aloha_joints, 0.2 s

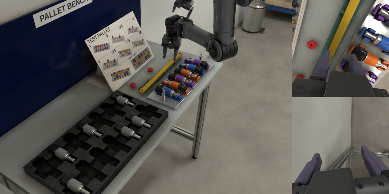R joints -33 -3 37 116 -14 -63 88, 229 -515 149, 25 -35 -90, -93 19 -33, 94. L joints -12 10 -52 104 13 -82 -56, 234 -16 111, 6 -11 -99, -99 9 -7, 46. Torso joints 706. Base. Camera 87 1380 948, 15 -77 -63, -98 -20 0
[-0.202, 0.177, -0.906, 1.821, 0.226, -1.432, -0.981, 0.48, -0.570, -0.049, 0.644, 2.019, -0.243, -1.095, 1.541, 1.00, 0.706, 0.000, 0.000, 0.000]

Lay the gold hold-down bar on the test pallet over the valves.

[-0.125, 0.137, -0.866, 1.686, 0.117, -1.471, -1.094, 0.48, -0.571, -0.050, 0.646, 2.019, -0.246, -1.095, 1.541, 1.00, 0.706, 0.000, 0.000, 0.000]
